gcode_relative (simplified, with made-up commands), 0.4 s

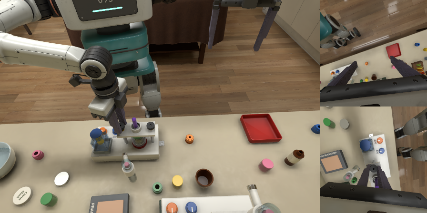R 445 -41 165, 0 0 -100, -84 54 0, 26. L 379 361 362, 0 0 -100, 40 92 0, 128. Base. Camera 819 29 663, -64 13 -76, 24 97 -4

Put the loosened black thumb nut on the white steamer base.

T1 G91 G1 X0.0 Y0.0 Z1.5 A0.0 B0.0 C0.2 S16.4
